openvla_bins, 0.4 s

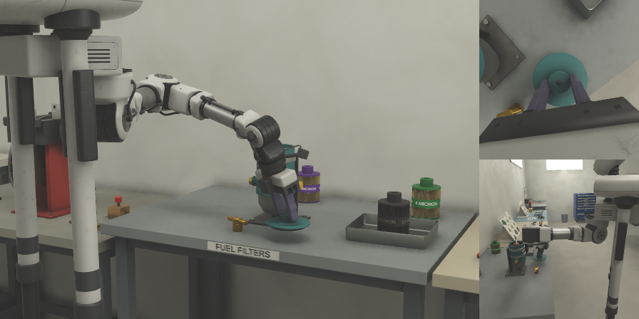R 118 135 1679, 28 90 33, 55 13 -83, 41. Base. Camera 466, 0 -99 -16

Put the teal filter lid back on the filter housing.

129 58 118 129 122 127 73 128 128 128
